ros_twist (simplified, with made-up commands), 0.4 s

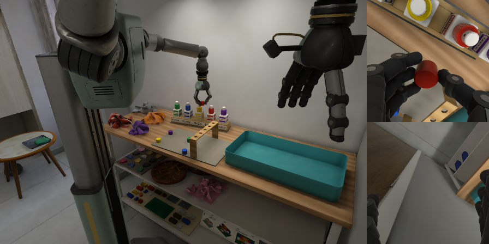R 516 -383 511, 0 0 -100, 0 100 0, 126, tips 0 -75 145, 23 74 147, 0 74 147, -23 74 147. L 392 599 201, -1 -1 -100, 100 -4 -1, 25, tips 0 20 144, 23 -16 145, 0 -22 147, -23 -16 146. Base. Camera 289 -753 670, -2 91 -41, 100 0 -5

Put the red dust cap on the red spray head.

right_twist: {linear: {x: 0.000, y: 0.000, z: 0.000}, angular: {x: 0.00, y: 0.00, z: 0.00}}
right_gripper: {position: 0.126}
right_thumb: {thumb_x: 0.000, thumb_y: 0.000, thumb_z: 0.000}
right_index: {index_x: 0.000, index_y: 0.000, index_z: 0.000}
right_middle: {middle_x: 0.000, middle_y: 0.000, middle_z: 0.000}
right_ring: {ring_x: 0.000, ring_y: 0.000, ring_z: 0.000}
left_twist: {linear: {x: 0.131, y: 0.082, z: -0.010}, angular: {x: -0.01, y: 0.01, z: 0.01}}
left_gripper: {position: 0.010}
left_thumb: {thumb_x: 0.000, thumb_y: 0.000, thumb_z: 0.000}
left_index: {index_x: 0.000, index_y: 0.000, index_z: 0.000}
left_middle: {middle_x: 0.000, middle_y: 0.000, middle_z: 0.000}
left_ring: {ring_x: 0.000, ring_y: 0.000, ring_z: 0.000}
cmd_vel: {linear: {x: 0.000, y: 0.000}, angular: {z: 0.000}}
